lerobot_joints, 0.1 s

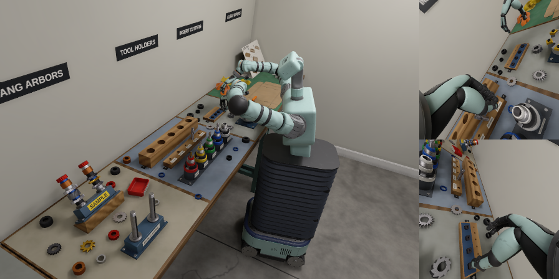R joints 35 96 -10 114 117 -71 26, 485 -347 199, 0 0 -100, 89 46 0, 62, tips 13 2 105, 20 77 105, 6 77 105. L joints 119 53 -83 119 99 -72 85, 454 -14 226, 0 0 -100, -82 58 0, 0, tips 13 -35 104, 20 -42 105, 5 -42 105. Torso joints 183. Base. Camera 254 1501 1002, 15 -82 -55, -97 -22 6
{"right_j1.pos": 34.5, "right_j2.pos": 96.5, "right_j3.pos": -10.3, "right_j4.pos": 113.9, "right_j5.pos": 116.8, "right_j6.pos": -71.0, "right_j7.pos": 25.7, "right_grip.pos": 77, "right_thumb_x.pos": 12.6, "right_thumb_y.pos": 1.8, "right_thumb_z.pos": 104.6, "right_index_x.pos": 19.7, "right_index_y.pos": 76.6, "right_index_z.pos": 105.5, "right_middle_x.pos": 5.5, "right_middle_y.pos": 76.7, "right_middle_z.pos": 105.2, "left_j1.pos": 119.4, "left_j2.pos": 52.8, "left_j3.pos": -83.0, "left_j4.pos": 118.7, "left_j5.pos": 98.6, "left_j6.pos": -72.3, "left_j7.pos": 84.9, "left_grip.pos": 0, "left_thumb_x.pos": 12.9, "left_thumb_y.pos": -35.0, "left_thumb_z.pos": 104.1, "left_index_x.pos": 19.9, "left_index_y.pos": -42.3, "left_index_z.pos": 105.3, "left_middle_x.pos": 5.3, "left_middle_y.pos": -41.6, "left_middle_z.pos": 104.6, "t1.pos": 183.3, "forward.pos": 0.0, "left.pos": 0.0, "turn_left.pos": 0.0}

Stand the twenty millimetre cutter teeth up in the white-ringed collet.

{"right_j1.pos": 40.5, "right_j2.pos": 92.7, "right_j3.pos": -16.6, "right_j4.pos": 111.7, "right_j5.pos": 109.2, "right_j6.pos": -73.0, "right_j7.pos": 34.8, "right_grip.pos": 78, "right_thumb_x.pos": 12.7, "right_thumb_y.pos": 1.2, "right_thumb_z.pos": 104.6, "right_index_x.pos": 19.6, "right_index_y.pos": 77.2, "right_index_z.pos": 105.3, "right_middle_x.pos": 5.6, "right_middle_y.pos": 76.9, "right_middle_z.pos": 105.2, "left_j1.pos": 114.6, "left_j2.pos": 53.9, "left_j3.pos": -83.0, "left_j4.pos": 113.5, "left_j5.pos": 96.8, "left_j6.pos": -69.5, "left_j7.pos": 76.6, "left_grip.pos": 23, "left_thumb_x.pos": 12.9, "left_thumb_y.pos": -19.0, "left_thumb_z.pos": 105.1, "left_index_x.pos": 20.9, "left_index_y.pos": -58.3, "left_index_z.pos": 106.3, "left_middle_x.pos": 6.3, "left_middle_y.pos": -57.6, "left_middle_z.pos": 105.6, "t1.pos": 183.0, "forward.pos": -0.1, "left.pos": -0.1, "turn_left.pos": 0.0}
